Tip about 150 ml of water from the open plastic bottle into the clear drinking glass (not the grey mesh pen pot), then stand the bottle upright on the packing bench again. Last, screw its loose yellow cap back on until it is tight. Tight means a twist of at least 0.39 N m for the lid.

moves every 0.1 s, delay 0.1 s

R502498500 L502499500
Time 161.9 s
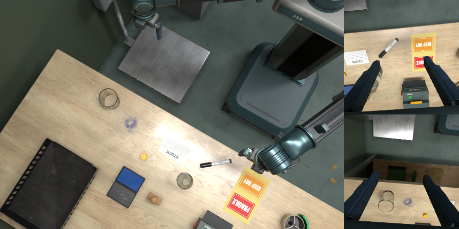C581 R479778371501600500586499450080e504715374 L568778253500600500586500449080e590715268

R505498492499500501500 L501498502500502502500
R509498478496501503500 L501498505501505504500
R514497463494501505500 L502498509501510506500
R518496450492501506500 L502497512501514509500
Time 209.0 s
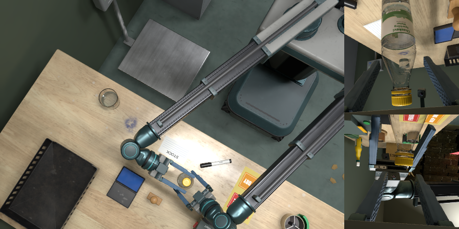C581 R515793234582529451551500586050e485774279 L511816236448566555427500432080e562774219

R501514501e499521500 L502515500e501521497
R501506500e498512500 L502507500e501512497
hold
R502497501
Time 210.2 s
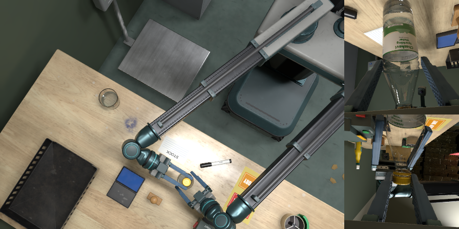C581 R515799234582529451551500586030e485780279 L512821236448564556426500432070e563780218

L501498500
L501498500500500500495
hold
L501497500500500501495
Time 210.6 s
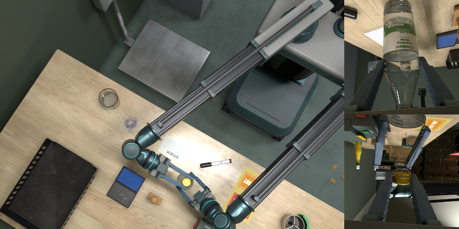C581 R515799234582529451551500586030e485780279 L512821236448564556426500432061e563780218

hold
L501497501500500500495
hold
L501497501500500500495
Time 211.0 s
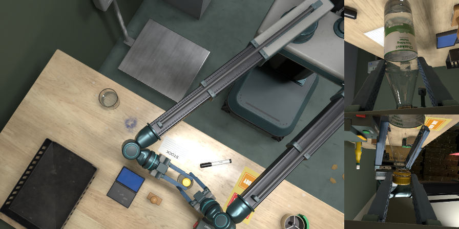C581 R515799234582529451551500586030e485780279 L512821236448564556426500432058e563780218

L501497500500500500504
hold
hold
L501497500500500500504
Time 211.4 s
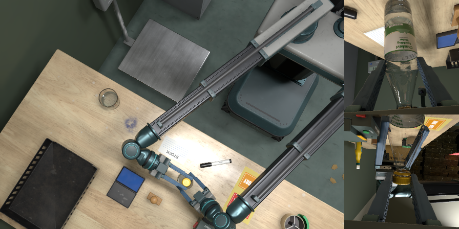C581 R515799234582529451551500586030e485780279 L512821236448564556426500432057e563780218

hold
hold
R502497501
hold
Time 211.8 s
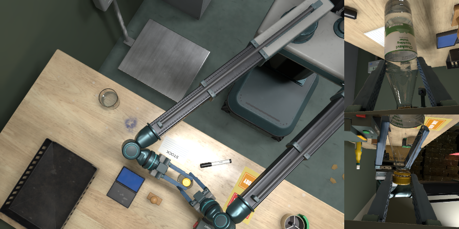C581 R515799234582529451551500586030e485780279 L512821236448564556426500433056e563780218

hold
R501497500500506500500 L501497500500499500500
R501497500500514500500
R500497499500522500500 L501497500500499500500
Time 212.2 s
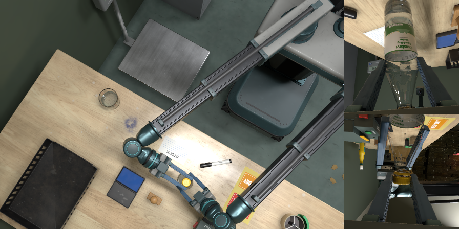C581 R515799234577529443560500580030e488780284 L512821236448564556427500432056e563780218

R499497499500527500500 L501497500500498500500
R499497499500529500500
R499497500500529500500 L501497500500498500500
R498498499500529500500
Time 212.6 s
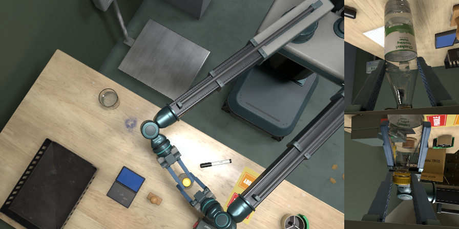C581 R514799233546529416588500548030e507780299 L511821236446564555428499431056e564780219

R498498500500530500500 L501498500501498499500
R498498500500530500500
R498498501500529500500 L501498500500498500500
R497498501500530500500 L501498500500497500500
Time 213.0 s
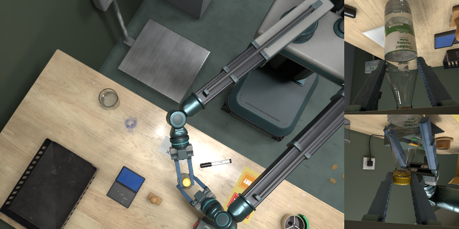C581 R513799232506529404600500506030e530780307 L512821236446564555429499430056e564780219

R497498501500530500500
R497498502500530500500 L501498500500497500500
R496498503500529500500 L500498500500496500500
R498497503499524501500
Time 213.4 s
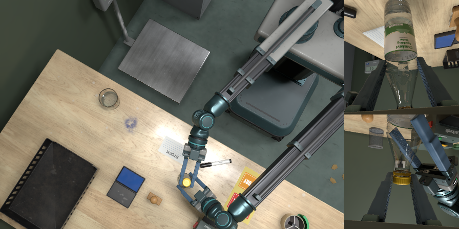C581 R512799233467530410594500465031e550780306 L512821236446564554429500429057e565780219

R499496502499518501500 L500497500500496500500
R499497501499515500500
R499497501499514500500
R500497501499513500500 L501498501500497500500
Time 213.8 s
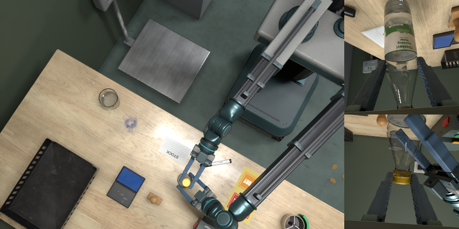C581 R511799233447529420584501445031e560780302 L511821235445564553430500428057e565780220

R500497502499513500500
R499497502499512500500 L500498501500497500500
R499497502499509500500
hold
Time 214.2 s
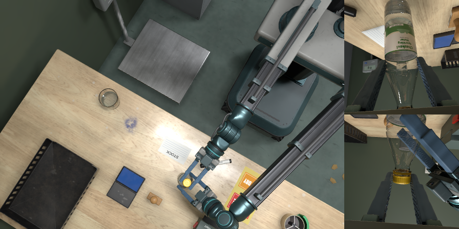C581 R511799233437529428575501434031e566780298 L512820236445564554430500428057e565780220

hold
R499498502499502499529 L499499500499497500523
hold
R500498502
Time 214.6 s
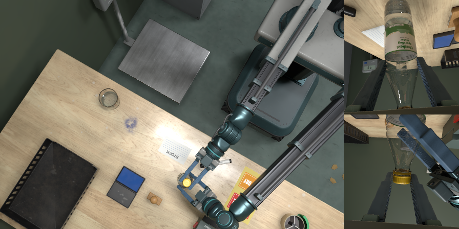C581 R511799233437529428575500434030e565780298 L512820235444564553431500428057e565780220

hold
L501498501500498500500
hold
R500498501500501500521 L501498501500499500500
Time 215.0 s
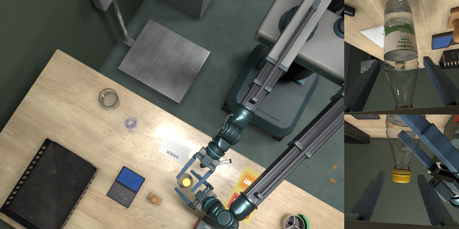C581 R511798233436529429574500433059e566780298 L512821235444564552432500427080e566780220

R504498504 L504498498
R509498510 L510498493
R516498517 L517498485
R522498524 L524498479
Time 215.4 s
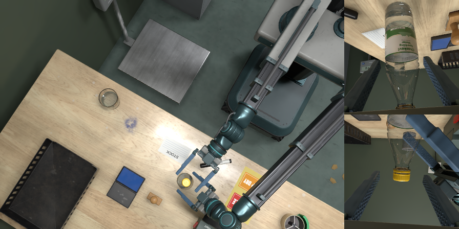C581 R513798236435529429574500433080e568780300 L514821233443564552433500426080e568780219

R525498527 L527498477
R525498527 L527498477
R520498522 L521498482
R513499514 L514498488
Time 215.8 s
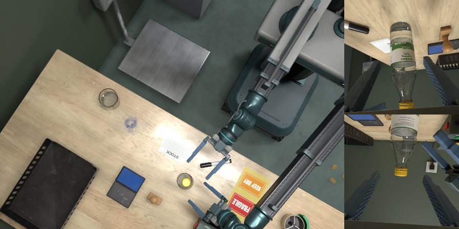C581 R524798248435529429574500432080e579780313 L526820222443564552433500426080e579780209

R507499507 L508498493
hold
R501498501
hold
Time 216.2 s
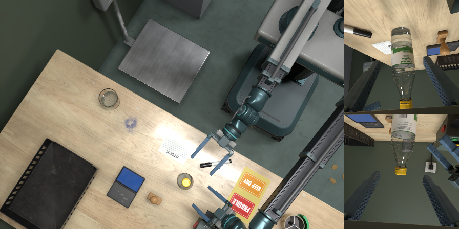C581 R526798250435529429574500433080e580780315 L528820220443564552433500426080e581780207

hold
L501498501
hold
R500499502 L501498502
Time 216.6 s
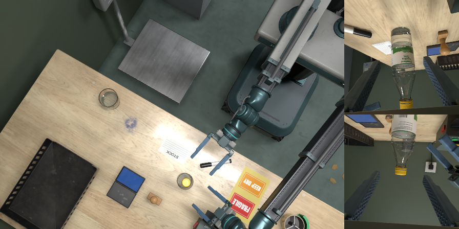C581 R526798250435529429574500433080e580780315 L528821220443564552432500426080e581780207

hold
hold
hold
hold
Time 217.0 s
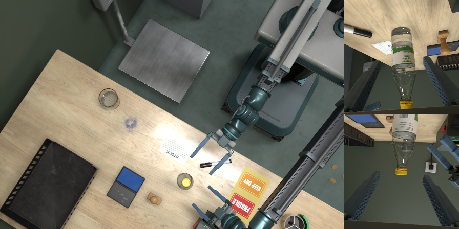C581 R526799250435529429574500433080e580780315 L528821220443564552433500426080e581780207

hold
hold
hold
hold
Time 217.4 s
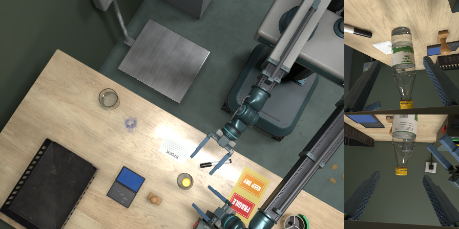C581 R526799250435529429574500433080e580780315 L528821220443564552432500426080e581780207

hold
hold
hold
hold
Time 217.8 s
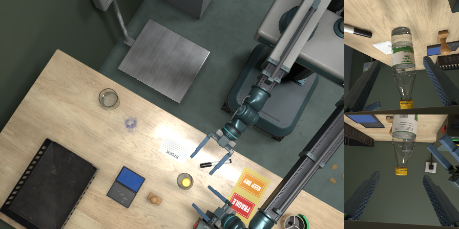C581 R526799250435529429574500433080e580780315 L528821220443564552432500426080e581780207

hold
hold
hold
hold
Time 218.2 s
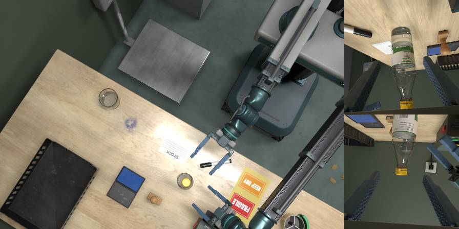C581 R526799250435529429574500433080e580780315 L528821220443564552432500426080e581780207

done
